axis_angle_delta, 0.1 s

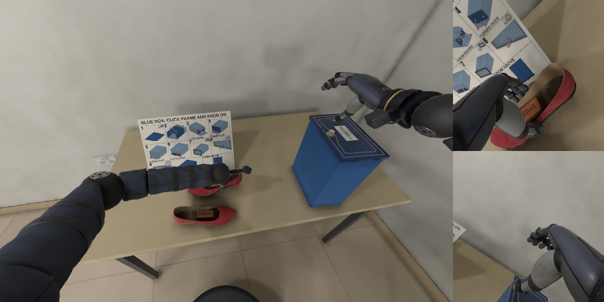R 568 -299 453, 62 17 -77, 74 20 64, 80, tips 15 -1 124, 20 94 125, 4 95 126, -13 95 122, -27 93 108. L 572 26 62, 0 0 -100, -99 -17 0, 56, tips 16 -10 125, 20 -80 125, 3 -82 125, -13 -81 122, -28 -77 109. Base. Head 0 45. Camera 132 0 695, 71 0 -71, 0 -100 0

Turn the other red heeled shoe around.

right position: 0.0 0.0 0.0; gripper: 8.1; thumb: 0.0 0.0 0.0; index: 0.0 0.0 0.0; middle: 0.0 0.0 0.0; little: 0.0 0.2 0.0
left position: 0.0 0.0 2.2; rotation: 0.00 0.00 -1.00 4.0; gripper: 4.1; thumb: 0.0 -3.7 -0.9; index: 0.0 2.1 -0.4; middle: 0.0 1.2 -0.2; ring: 0.0 0.5 -0.1; little: 0.0 0.0 0.0
base: 0.0 0.0 0.0
